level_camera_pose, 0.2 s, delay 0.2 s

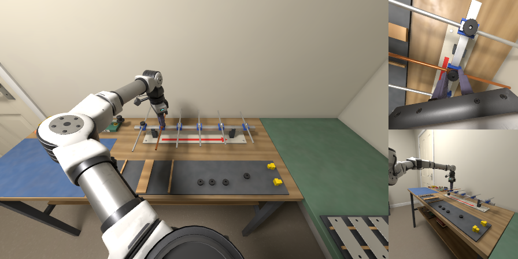R -168 453 564, 1 100 0, -51 0 86, 25. Base. Head 0 42. Camera 1367, 0 67 74, 100 0 0
R458613391501600500449500586025 B500500500 E500500

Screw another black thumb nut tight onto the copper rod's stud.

R458613391501600500468500595016
